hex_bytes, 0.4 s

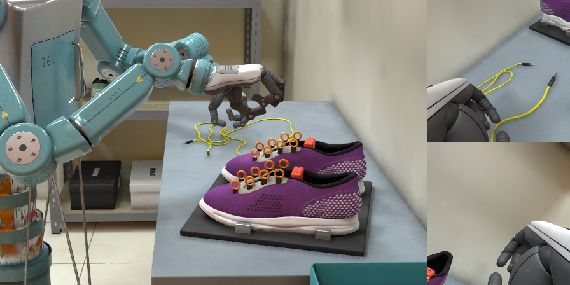R 110 352 1274, 60 79 13, 79 -58 -20, 4, tips 18 33 106, 18 61 108, 6 43 75. L 43 517 1704, -3 98 -20, -99 -1 11, 7, tips 17 -31 106, 18 -63 108, 7 -43 75. Base. Camera 555, 0 31 95, 100 -1 0

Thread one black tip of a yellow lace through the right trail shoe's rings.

800800800800800800F4D800800800800800800800800800B2B6E28E38AA80D4A1EDC800800800800800800800800800800800800
